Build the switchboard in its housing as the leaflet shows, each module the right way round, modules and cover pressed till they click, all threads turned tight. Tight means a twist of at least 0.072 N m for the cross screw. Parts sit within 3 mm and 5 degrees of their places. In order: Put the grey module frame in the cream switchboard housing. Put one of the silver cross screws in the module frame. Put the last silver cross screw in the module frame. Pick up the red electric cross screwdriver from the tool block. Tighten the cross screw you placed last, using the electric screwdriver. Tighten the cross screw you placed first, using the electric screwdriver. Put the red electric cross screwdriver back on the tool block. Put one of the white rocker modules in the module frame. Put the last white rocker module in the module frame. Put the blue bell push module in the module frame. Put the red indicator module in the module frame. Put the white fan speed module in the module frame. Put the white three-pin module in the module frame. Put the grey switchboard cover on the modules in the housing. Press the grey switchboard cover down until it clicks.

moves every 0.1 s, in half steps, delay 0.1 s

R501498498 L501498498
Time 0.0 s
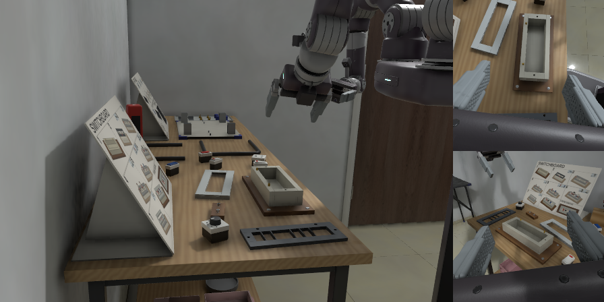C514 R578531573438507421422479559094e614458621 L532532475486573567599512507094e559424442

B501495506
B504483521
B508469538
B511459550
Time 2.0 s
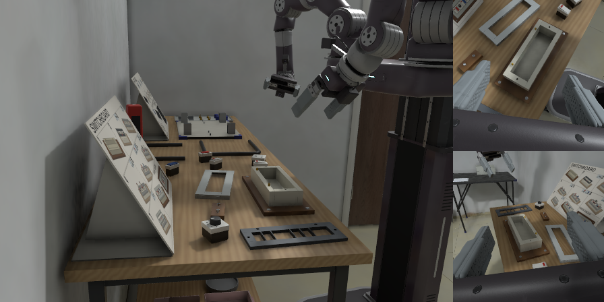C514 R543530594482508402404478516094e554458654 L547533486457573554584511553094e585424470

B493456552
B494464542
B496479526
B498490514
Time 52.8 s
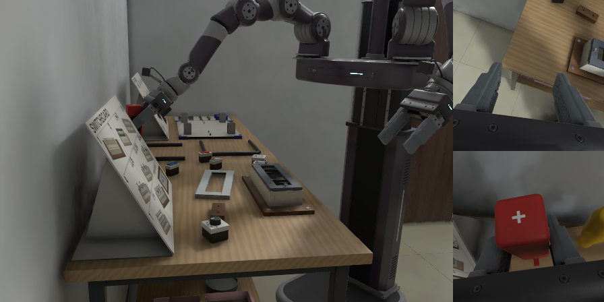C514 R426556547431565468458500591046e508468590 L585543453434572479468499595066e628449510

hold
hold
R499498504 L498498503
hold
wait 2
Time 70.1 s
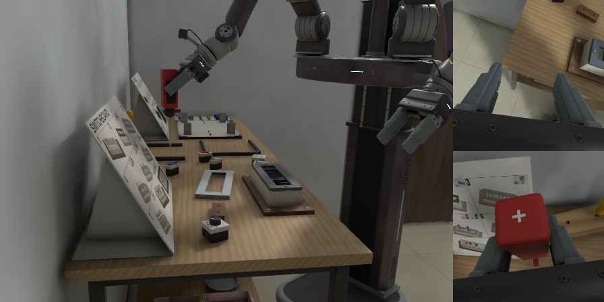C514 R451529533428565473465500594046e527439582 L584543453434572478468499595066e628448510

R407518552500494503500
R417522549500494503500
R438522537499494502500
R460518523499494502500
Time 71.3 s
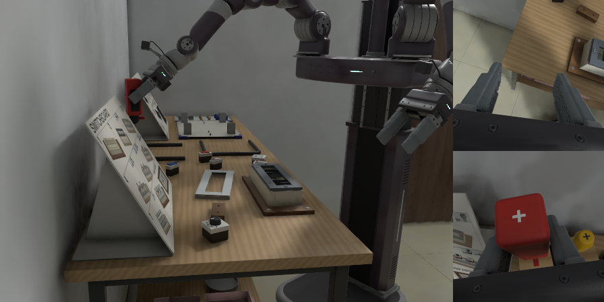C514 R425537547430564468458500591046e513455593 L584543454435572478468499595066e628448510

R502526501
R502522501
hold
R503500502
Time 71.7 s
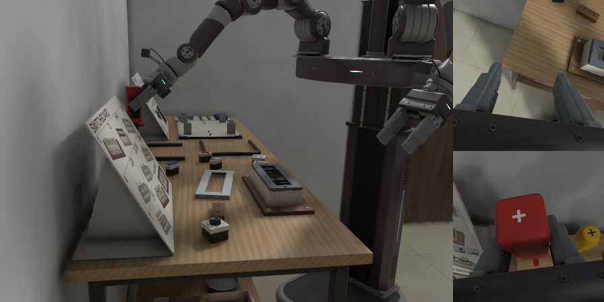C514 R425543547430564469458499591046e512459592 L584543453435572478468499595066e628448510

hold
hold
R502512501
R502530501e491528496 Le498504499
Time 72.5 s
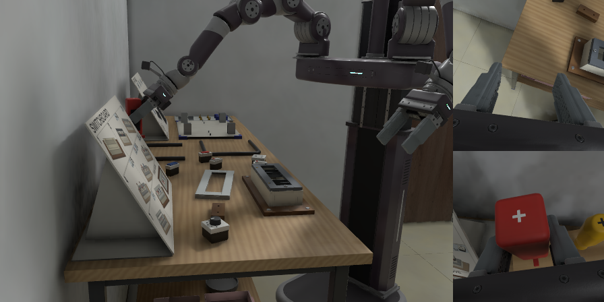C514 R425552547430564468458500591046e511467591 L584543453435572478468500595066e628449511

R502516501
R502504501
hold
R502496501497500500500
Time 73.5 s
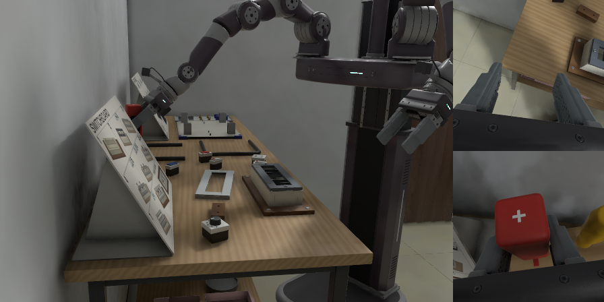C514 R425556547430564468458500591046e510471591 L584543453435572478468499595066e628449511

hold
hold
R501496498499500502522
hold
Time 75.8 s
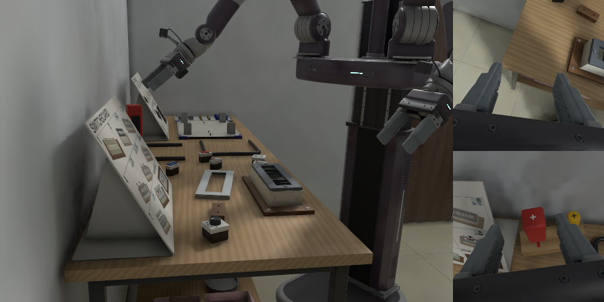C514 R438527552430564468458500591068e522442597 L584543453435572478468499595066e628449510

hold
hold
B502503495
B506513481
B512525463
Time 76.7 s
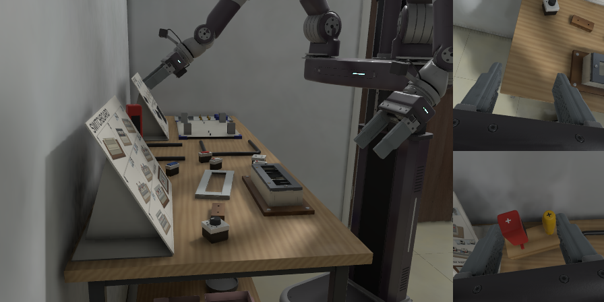C514 R435527563426564480474499596068e525442595 L564544442432573490484499599066e616449492

B505509486
R503496517 B506513480
B511524464
B515533452
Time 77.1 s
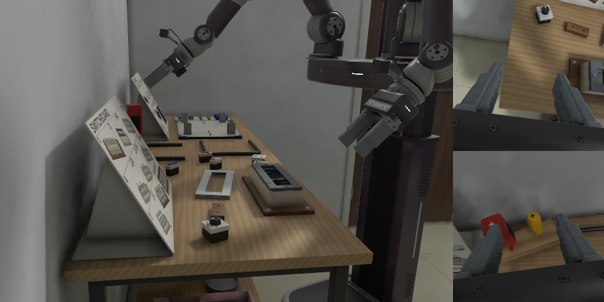C514 R434527571425564484479501598068e526442595 L556542443431572493489500599066e613449489

B516535451
B514530459
B508518475
B503509486
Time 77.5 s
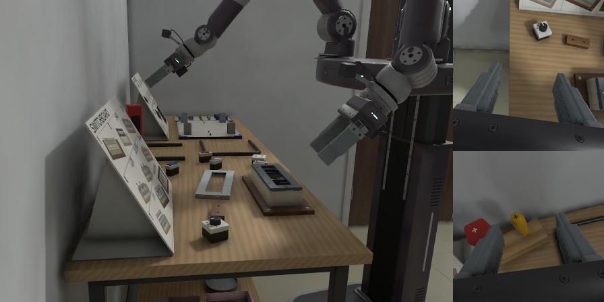C514 R435527576423564494492499600068e529442592 L539544433431573503502499600066e600449475

B502513480
B505525464
B507535452
B508537450
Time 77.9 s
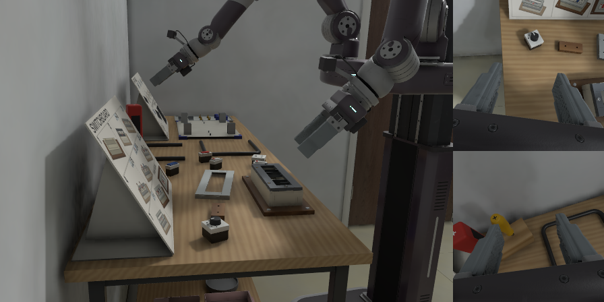C514 R438527588423564500500501600068e532442591 L530542436431572507511500599066e595449469

B506532457
B504520473
hold
hold
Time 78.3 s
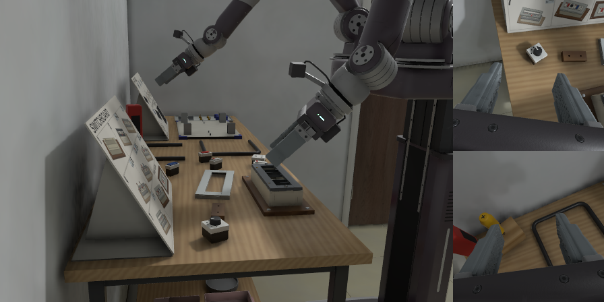C514 R442527591423564509511499599068e537442588 L517544431433572515521499598066e585449459

hold
hold
hold
hold
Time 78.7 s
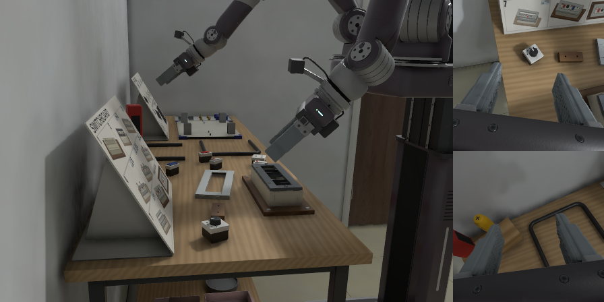C514 R442527593423564508511500599068e537442588 L518543433433572515521500598066e584449460

hold
hold
L498498528500502500500
Re498504499 L491500552500504500500e487486515
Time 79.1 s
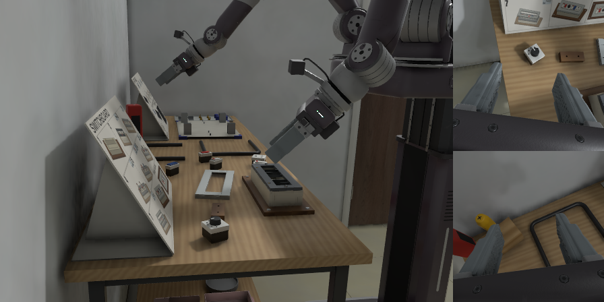C514 R442527592423564508511500599068e537442588 L518543433433572515521499598066e584449459

L483500576498506499500
L480502596498508499500
L477504610500510500500
L477506616501510498500
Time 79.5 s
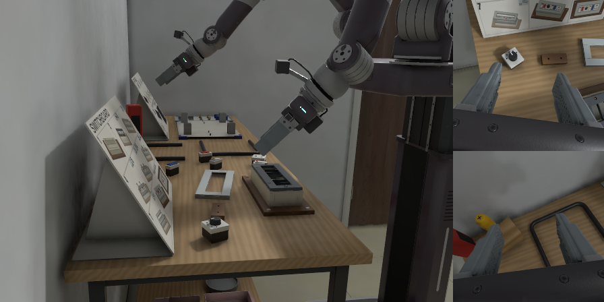C514 R442527592423564508511500599068e537442588 L513544451434573517526500597066e582446466

L479510614501510498500
L477512613500510500500
L475512612500510500500
L477514613500510500500
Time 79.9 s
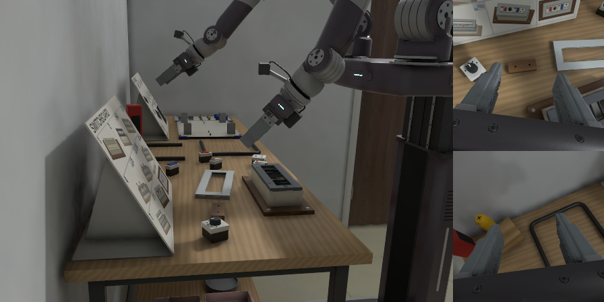C514 R442527593423564508511500599068e537442588 L508546476436574522532500595066e580446478

L477516613500510500500
L477518613500508500500
L477518613500508500500
L477520613500510500500
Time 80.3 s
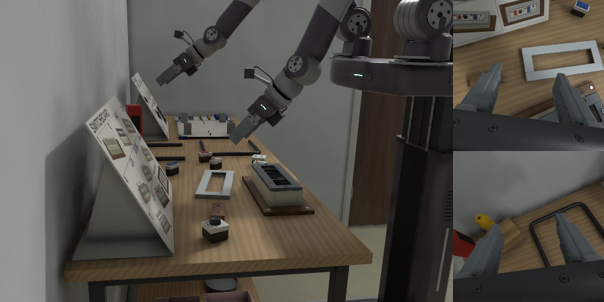C514 R442527593423564508511500599068e537442588 L502551500438575525538500593066e574448489

L475522612500510500500
L477522610503510500500
L477524610502510501500
L477526610500510500500
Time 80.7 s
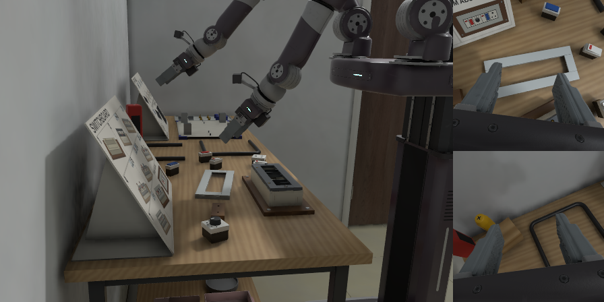C514 R442527593423564508511500599068e537442588 L497556524441575529544500590066e570454500

L477528610500510500500
L478530609500512500500
L478536609500512500500e462544559
Re500500500 L477538606500512500500e465552556
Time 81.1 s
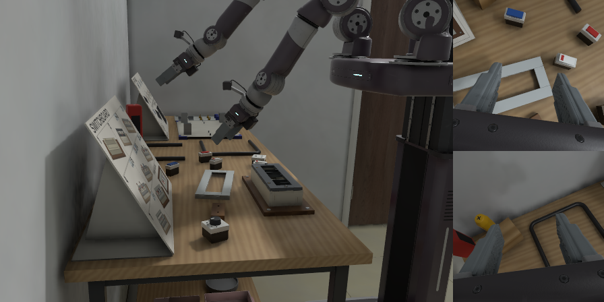C514 R442527593423564508511500599068e537442588 L491563548444576533551501586066e566464512

L480540598500512500500
L483540588502512501500
L487534567502512501500
L492526543500508500500
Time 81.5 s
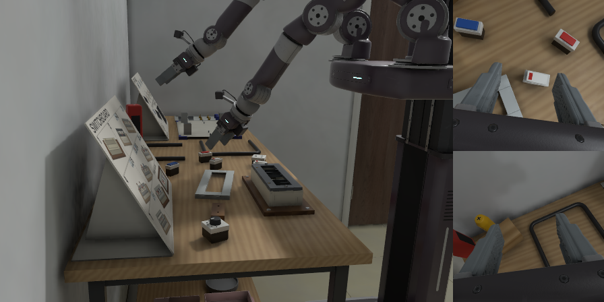C514 R442527593423564508511500599068e537442588 L487573569448577537558500581066e559475524

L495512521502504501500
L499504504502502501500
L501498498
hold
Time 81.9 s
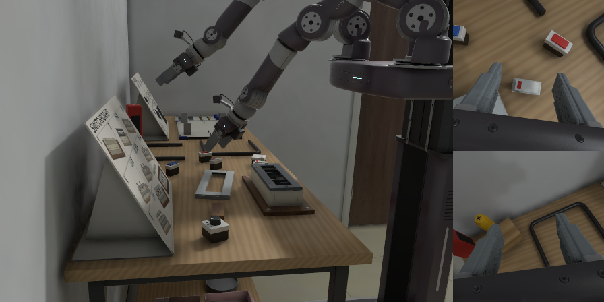C514 R442527593423564508511500599068e537442588 L486575573449577538560500580066e556479527

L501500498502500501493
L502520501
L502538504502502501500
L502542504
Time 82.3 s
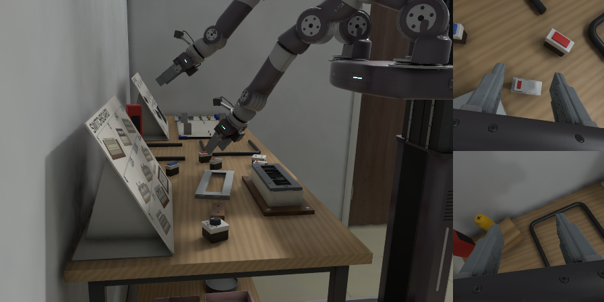C514 R442527593423564508511500599068e537442588 L486579574449577539561500580059e556481527

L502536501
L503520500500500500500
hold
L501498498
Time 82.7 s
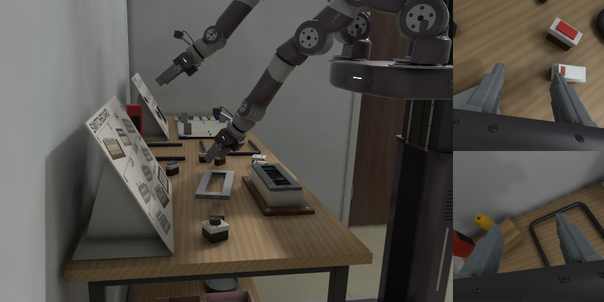C514 R442527593423564508511500599068e537442588 L486585574449576540561500579059e555489528

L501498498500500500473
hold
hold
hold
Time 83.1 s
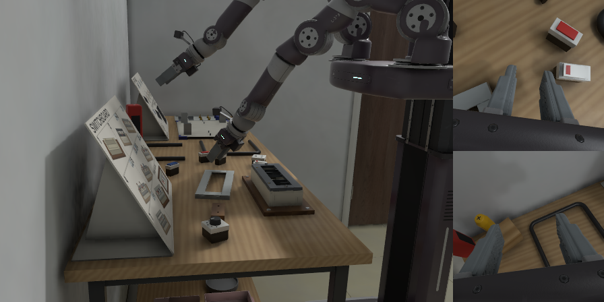C514 R442527593423564508511500599068e537442588 L486585574449577540561500579032e555489528

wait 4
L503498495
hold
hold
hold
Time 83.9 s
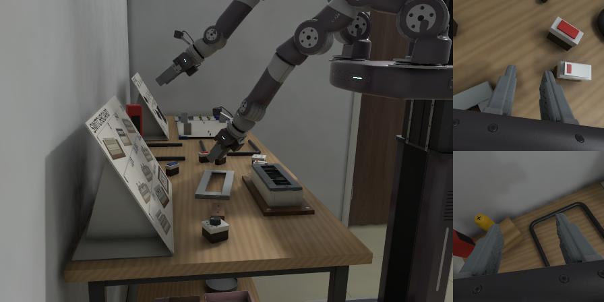C514 R442527593423564508511500599068e537442588 L486585574449577540561500579032e555489528

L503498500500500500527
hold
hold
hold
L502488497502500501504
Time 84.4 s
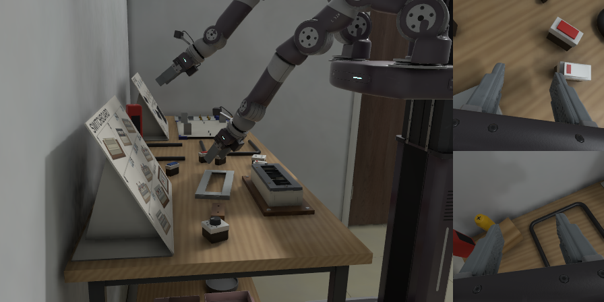C514 R442527593423564508511500599068e537442588 L486585574449577539561500579059e555489528

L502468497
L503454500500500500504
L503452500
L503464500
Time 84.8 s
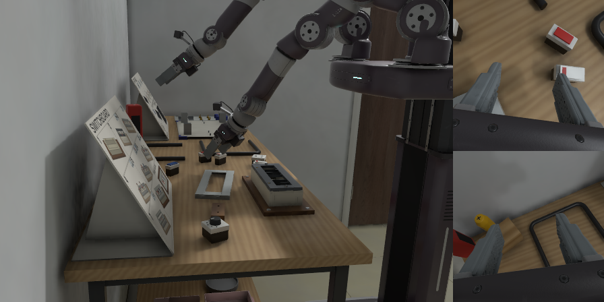C514 R442527593423564508511500599068e537442588 L486578574449576540561500579067e556481528

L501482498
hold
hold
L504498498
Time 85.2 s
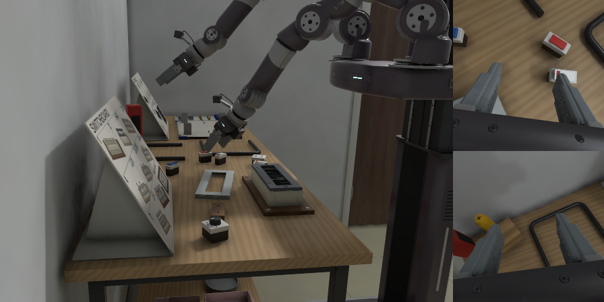C514 R442527593423564508511500599068e537442588 L486575574449576540561500579067e555479528

hold
hold
L505486518
L506478536500498497500
L512484557498496499500
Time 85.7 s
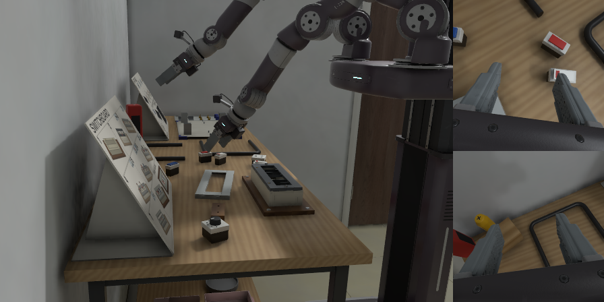C514 R442527593423564508511500599068e537442588 L486574575449576540561500579067e556478528

L518498569497494500500
L518508559499494502500
L515516538503496502500
L510512517e509524509
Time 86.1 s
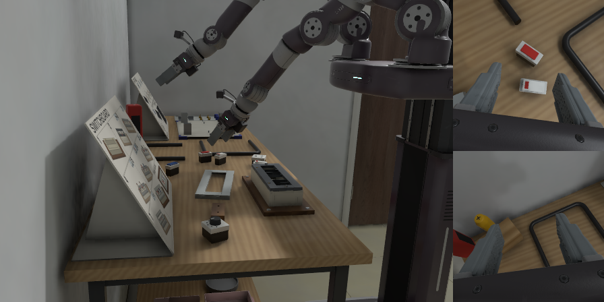C514 R442527593423564508511500599068e537442588 L489573588448577537558500581067e561484534

Le499504504
hold
hold
L501518498499500502493
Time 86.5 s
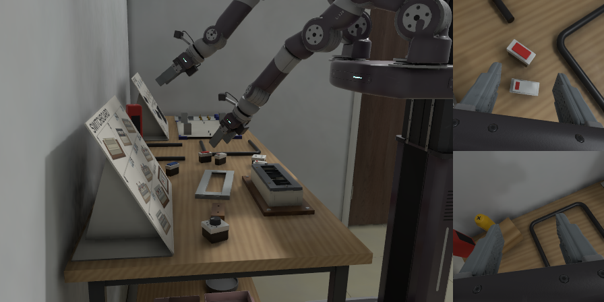C514 R442527593423564508511500599068e537442588 L490575591448577537558499582067e562487535

L501540498499500502492
L503546500
L504538498
L502520497
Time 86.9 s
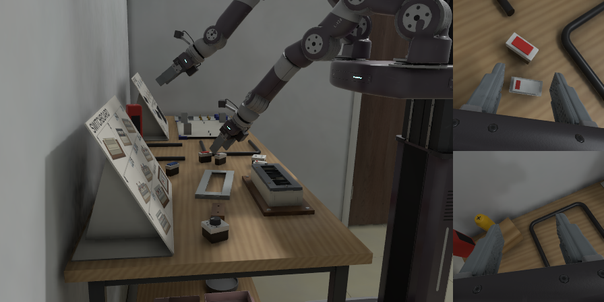C514 R442527593423564508511500599068e537442588 L490582591447577537558500582059e562494535

hold
hold
L504498498500500500473
hold
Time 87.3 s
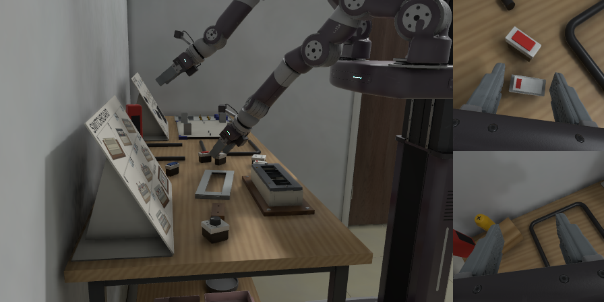C514 R442527593423564508511500599068e537442588 L490585591447576537558500582059e562497535

hold
hold
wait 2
L502474497
L505448493500502500500
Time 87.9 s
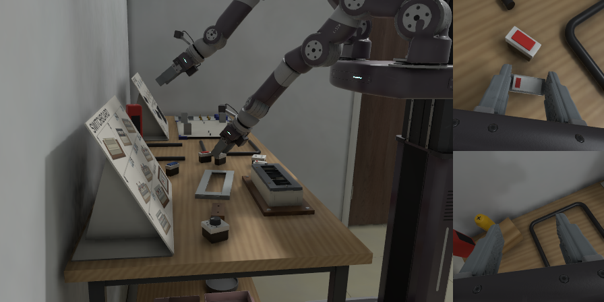C514 R442527593423564508511500599068e537442588 L490585591447576537558500582044e562497535

L514424480500512500500
L525412461500524500500
L539414437501530498500
L549428420500530497500
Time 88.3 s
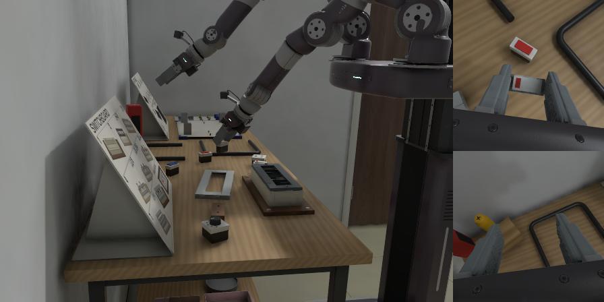C514 R442527593423564508511500599068e537442588 L492571586450576542565501576044e562479532

L554446409500528497500
L556460402500528497500
L558472399501528498500
L559480398501526498500
